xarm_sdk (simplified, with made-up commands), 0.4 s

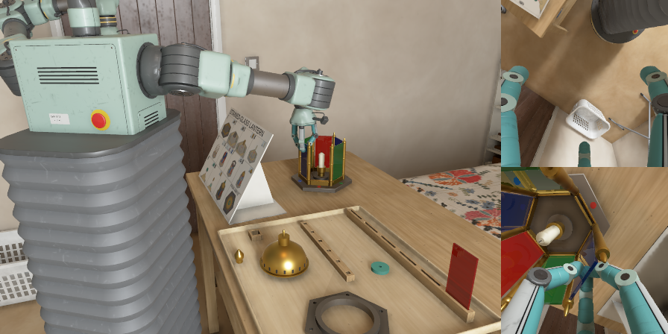R 547 -433 921, 4 -3 -100, -48 88 -4, 1, tips 0 -9 146, 6 5 146, -5 6 145. L 409 189 1204, 0 0 -100, -98 -22 0, 142, tips 0 82 147, 71 -41 147, -71 -41 147. Base. Camera -814 -596 1371, 90 24 -35, 24 -97 -4
right.set_servo_cartesian([546.9, -433.3, 921.2, -177.6, 1.1, -151.4])
right.set_gripper_position(5)
right.move_thumb(0.0, -9.5, 145.9)
right.move_index(6.0, 5.4, 145.7)
right.move_middle(-5.3, 5.7, 145.3)
left.set_servo_cartesian([409.2, 189.3, 1204.4, 179.9, 0.0, -77.5])
left.set_gripper_position(850)
left.move_thumb(0.0, 82.0, 146.6)
left.move_index(71.1, -41.0, 146.5)
left.move_middle(-71.1, -41.0, 146.5)
base.move(0.0, 0.0, 0.0)

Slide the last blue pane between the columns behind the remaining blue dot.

right.set_servo_cartesian([545.9, -430.3, 920.7, -177.6, 0.9, -151.3])
right.set_gripper_position(0)
right.move_thumb(0.0, -6.5, 144.9)
right.move_index(3.0, 3.4, 143.7)
right.move_middle(-2.3, 3.7, 143.3)
left.set_servo_cartesian([409.8, 189.2, 1204.1, 179.8, 0.0, -77.5])
base.move(-0.1, -0.1, 0.0)
